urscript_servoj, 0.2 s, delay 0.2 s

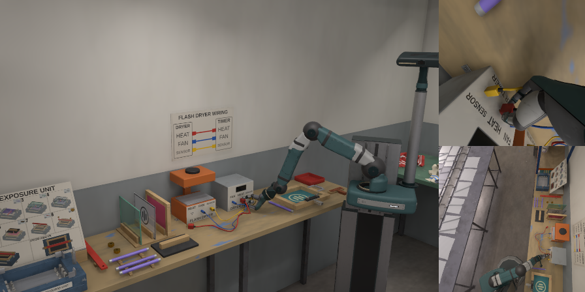R joints 89 56 105 -34 -172, 47 -658 55, -8 -100 -1, 11 0 -99, 6, tips 14 32 123, 15 63 125, 7 45 63. Torso joints 704. Base. Camera 2065 -21 936, -90 -35 -26, -37 93 1
servoj([1.5608, 0.9797, 1.8296, -0.5890, -2.9983])
rq_move(238)
set_thumb([0.014, 0.032, 0.123])
set_index([0.015, 0.063, 0.125])
set_middle([0.007, 0.045, 0.063])
set_torso([0.704])
set_base([0.000, 0.000, 0.0000])

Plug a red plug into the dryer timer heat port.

servoj([1.5667, 0.9888, 1.7934, -0.5704, -2.9956])
rq_move(255)
set_thumb([0.018, 0.063, 0.110])
set_index([0.021, 0.031, 0.110])
set_middle([0.007, 0.044, 0.063])
set_base([0.000, 0.000, 0.0002])
